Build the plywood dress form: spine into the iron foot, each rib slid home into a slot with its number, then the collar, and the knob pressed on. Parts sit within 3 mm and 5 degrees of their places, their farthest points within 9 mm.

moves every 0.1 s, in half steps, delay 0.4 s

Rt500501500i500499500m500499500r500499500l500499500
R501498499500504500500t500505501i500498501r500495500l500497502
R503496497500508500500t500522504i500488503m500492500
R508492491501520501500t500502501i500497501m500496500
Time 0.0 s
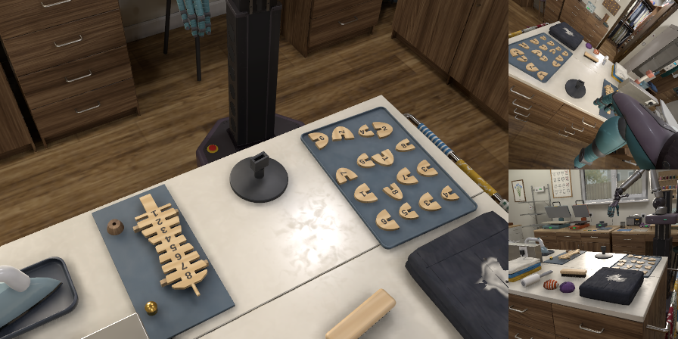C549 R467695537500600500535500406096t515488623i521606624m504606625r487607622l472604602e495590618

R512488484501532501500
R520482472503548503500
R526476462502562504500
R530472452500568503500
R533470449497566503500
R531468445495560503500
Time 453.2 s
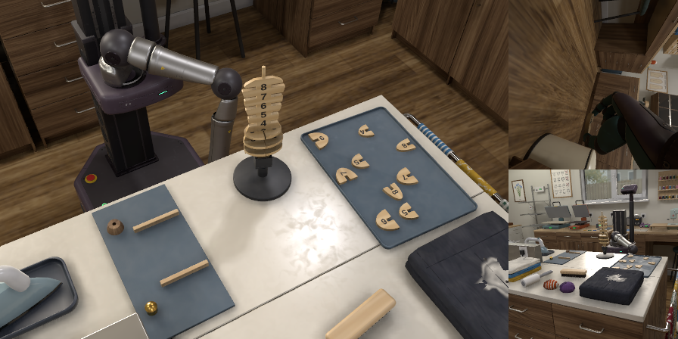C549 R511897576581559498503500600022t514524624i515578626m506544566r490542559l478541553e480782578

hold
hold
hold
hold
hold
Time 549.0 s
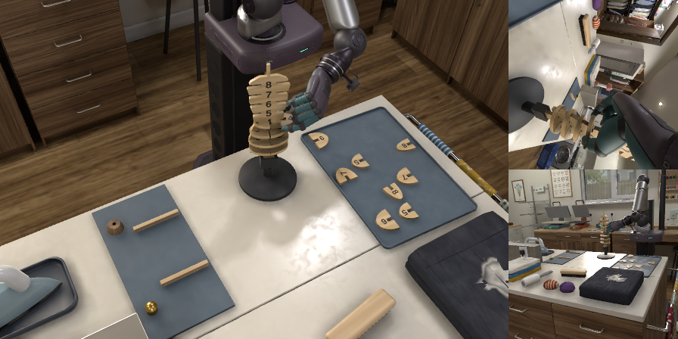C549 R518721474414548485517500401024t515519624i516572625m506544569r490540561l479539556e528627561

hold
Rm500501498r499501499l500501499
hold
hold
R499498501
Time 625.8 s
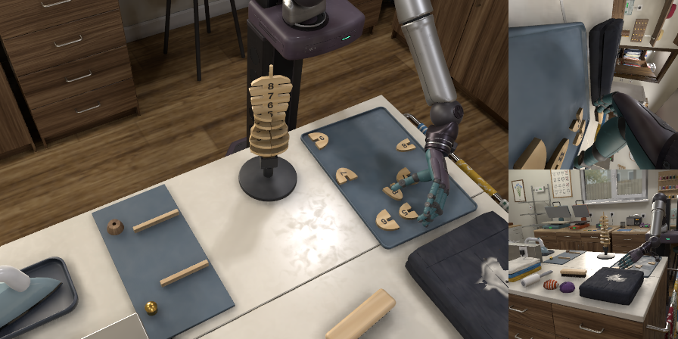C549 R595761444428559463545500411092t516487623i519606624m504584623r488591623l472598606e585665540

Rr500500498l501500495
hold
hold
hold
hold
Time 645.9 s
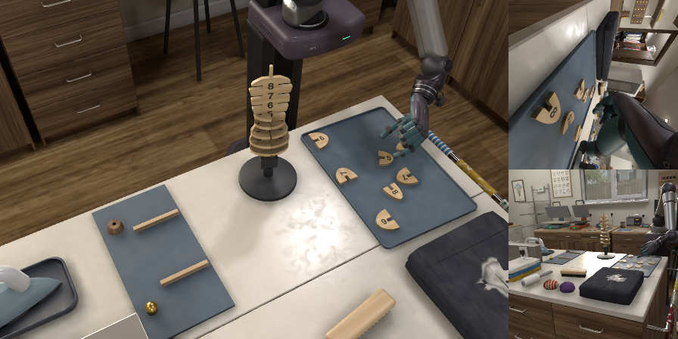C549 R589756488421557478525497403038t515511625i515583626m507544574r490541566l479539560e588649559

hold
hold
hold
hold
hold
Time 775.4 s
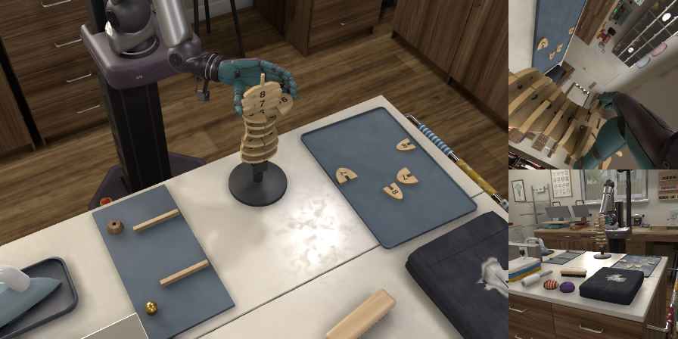C549 R508703468542502409591499542096t515481620i521615620m504611622r488612619l472609599e438626547

hold
Rt499503501i500495502
R499498499500504500500i500495502
R501498501500508500500t499503501
R503498500500512500500t499504501i500496501r500494503l500495504
Rt500512504i500493503m500497501
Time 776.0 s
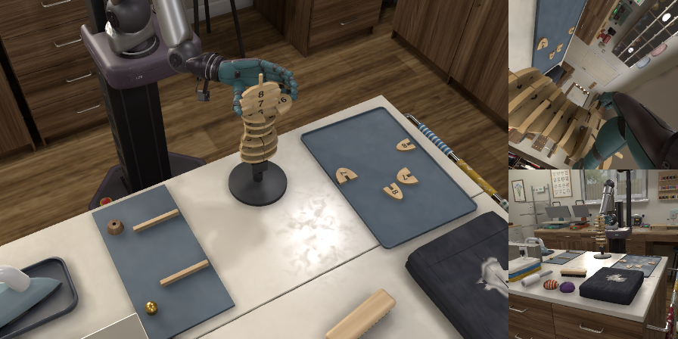C549 R508703468542502409591500542096t516480618i521612620m504612622r488613618l471610598e438626547

Rt500523505i500487504m500494501
Rt500534506i499480506m500491502
Rt500531505m500494501
Rt500528505
Rt500498500i500495503m500507499r500504498l500503498
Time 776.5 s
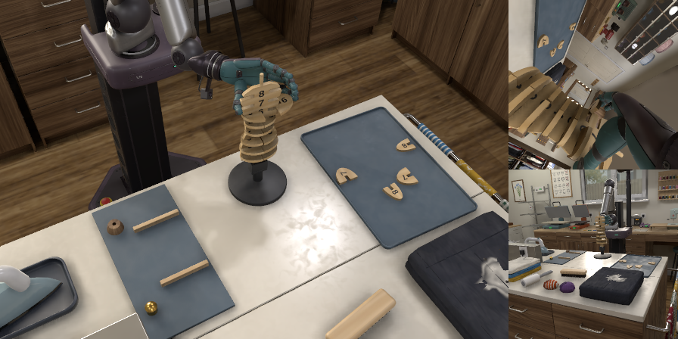C549 R508703468538502407593499538096t515482619i521613620m504610622r488608621l471606601e438626548

R496500499t501497500i501494504
R494498497500498500500t501500500i500496502m500494502r500493501l501495503
Rt501512503i500492502m500488502
R493498496t500525505i500486504m500486502
Rt500505503i501489505m500506500r499505500l500503498
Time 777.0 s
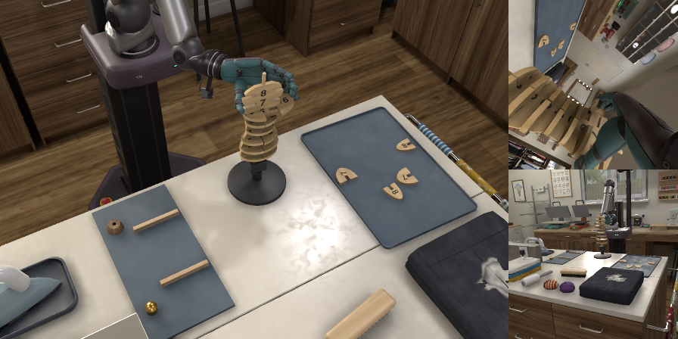C549 R508703468537502407593499537096t514485621i521615619m504605624r488608621l471606601e438626548

Rt500504502i501488506
Rt500504502i501485506
R498500496t500508503i501485506r500501500
R497500495t500511504i501485505m500501500
Rt500513505
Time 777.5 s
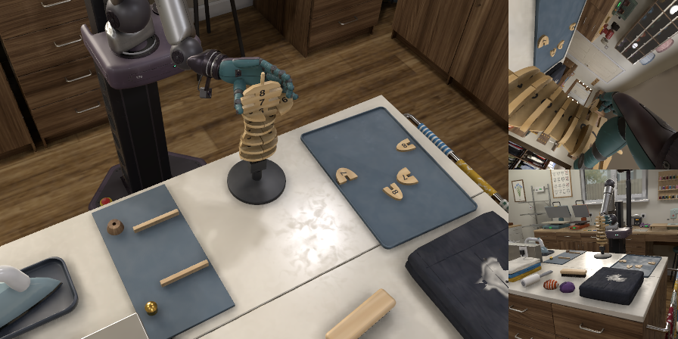C549 R507703469538502407593499538096t515483621i521616620m504602626r487605621l472602603e437626548

Rt500514505i500485505
Rt500516505i501485505
Rt500517506i501484505
Rt501518506
Rt501519506i500483506
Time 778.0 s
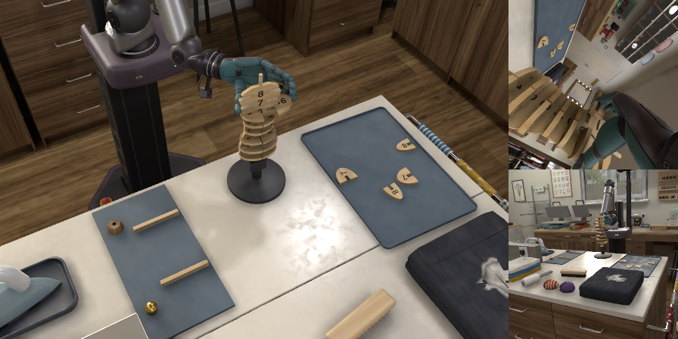C549 R507703469538502407593499538096t515479620i521610622m504607625r487608621l473603603e437626548

Rt501521506
Rt501521506i500482506
Rt501520505
hold
Rt502518504
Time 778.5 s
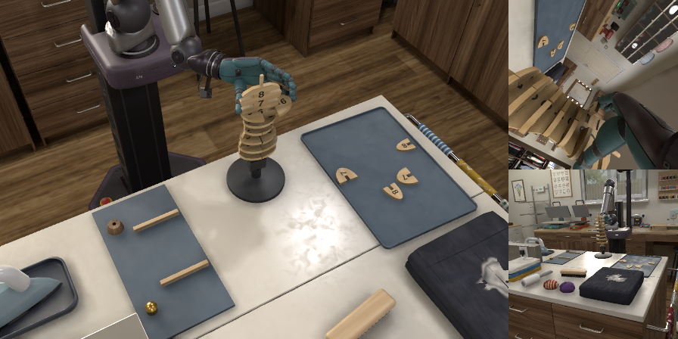C549 R507703469538502407593499538096t515482621i521608623m504607625r487608621l473603603e437626548

Rt503518504i501487504
Rt503518504
hold
Rt504518504i500488503
Ri499490503
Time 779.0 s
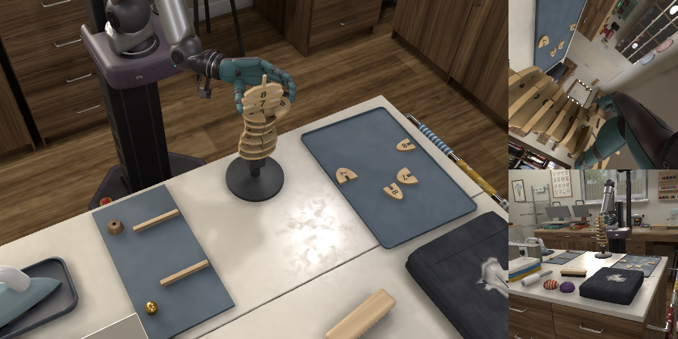C549 R507703469538502407593499538096t514486622i521606624m504607625r487608621l472604603e437626548

Ri499491502
Rt505518505i499492502
Ri499493502
Rt506519505i499493501
Ri499494501
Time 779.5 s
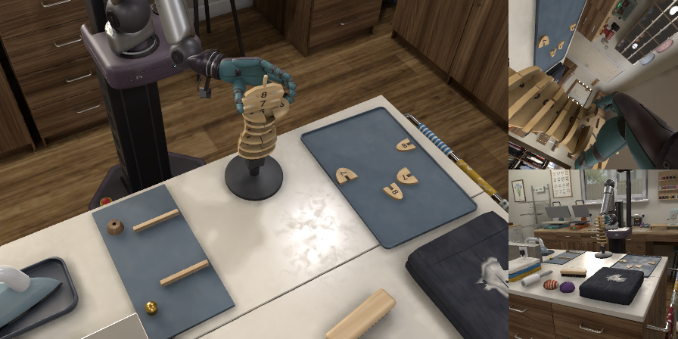C549 R507703469538502407593500538096t513486622i522603625m504607625r487608621l472604602e437626548

R499500501t506511501i500503495m500508495r500508495l499509494
R495502509t507498497i500521482m500516488r500520486l498518484
R491500519t506485489i500524479m500514490
R490500526t501483488i500523480m500512491
R489498533t498486488i500507497m500507495l499505494
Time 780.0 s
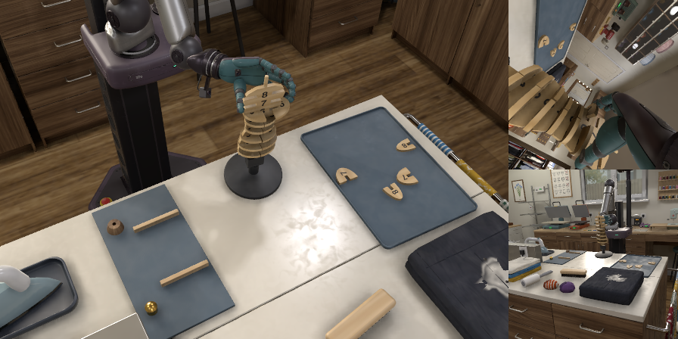C549 R507703469538502407593500538096t514487623i521604625m504607625r487608621l472604602e437626548

R482498541t499491494i500499505l499504496
R477496549
R475498555t499497498
R475498555i500498501
R478498545
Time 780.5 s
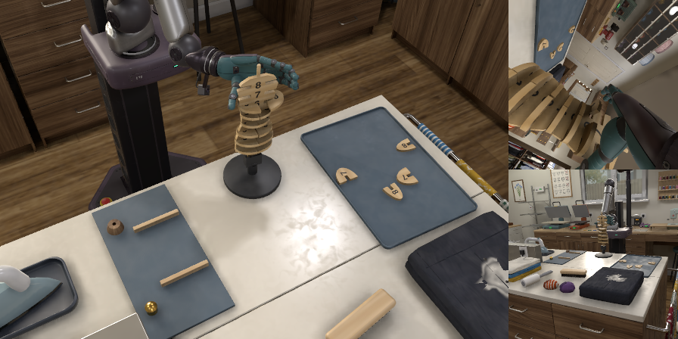C549 R506703472538502407593499538096t515473614i521632602m504626611r487628607l471620590e436625550

R485498532
R490498518
hold
hold
hold
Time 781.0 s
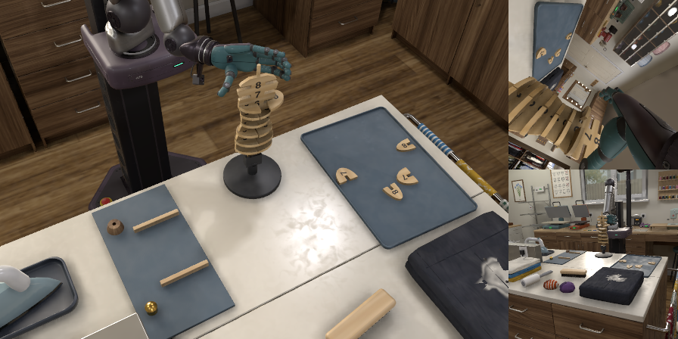C549 R502703482538502408593499538096t515466609i521627609m504628610r487628607l470623586e430623555

R500500494499500501500t500501502i500498502m500497503r500496503l501496504
R502500489t500508507i500490508m500489509r500488509l502489511
R504502477499502504500t500512508i500490508m500488509r500488509l501489510
R507502468499502507500t500511507i500489509m500489508r500490507l500494505
R509502463499504507500i500496503m500495503l500497502
R511502461499502507500t500503502i500495503m500497502
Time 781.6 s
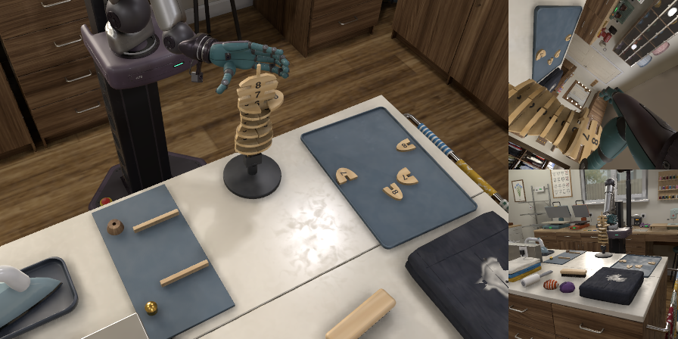C549 R501703483538502407593500538096t515467609i521626610m504627611r487627608l471621588e429623556

R509502465497502506500t500503501
R506502473t500500499i500492503m500496501r500495503l500496503
R498500482500500500500t500494497i500495503m500495503
R491498489501500496500t500504502
R488498495503502494500t500504502i501502499
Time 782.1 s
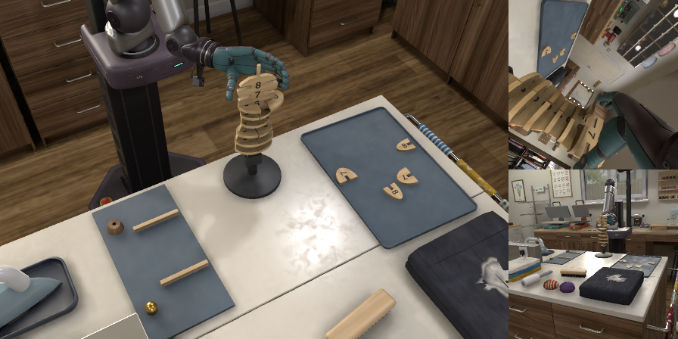C549 R503704478536502407593504537096t515480619i521614620m504613621r487613618l472610598e431624554

R487498499t500504502
R490498499500504497500t500504502i500497501m500499500r500498501l500498501
Rt500507502i500492503m500497500r500494501l500496503
Rt500508502i500491504r500494500
Rt501507502i500492503m500497501l500497502
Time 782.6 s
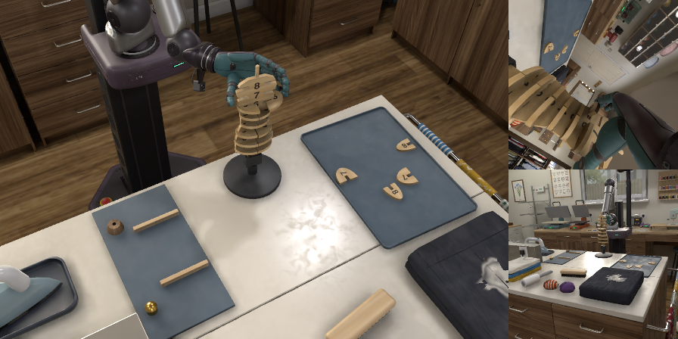C549 R503704474536502407593504536096t515483620i521610622m504608625r487608621l472606601e433624552

Rt500508502i500491503m500497501r500498500l500498501
Rt500509502i500490503m500497501r500498500
Rt500511502m500497500l500499501
Rt500512502i500490503
Rt499513502i500489503m500498500
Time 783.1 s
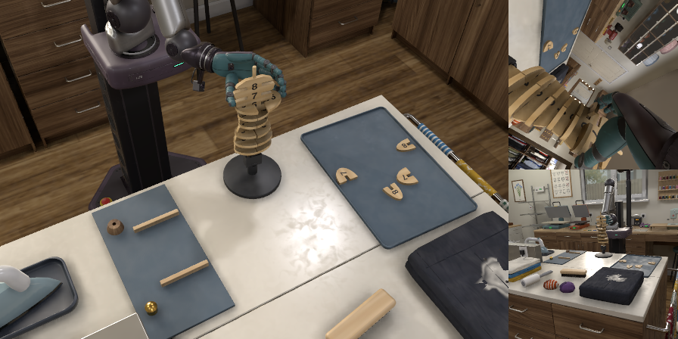C549 R502704474535502406594503535096t515488622i521608623m504605625r487602622l472602604e433624552

Rt499514503i500487504
Rt499515503m500498500
Rt500516503i500485504r500499500
R497498500500500500500t500518503m500498500l500501500
Rt500520503i500485504m500498500
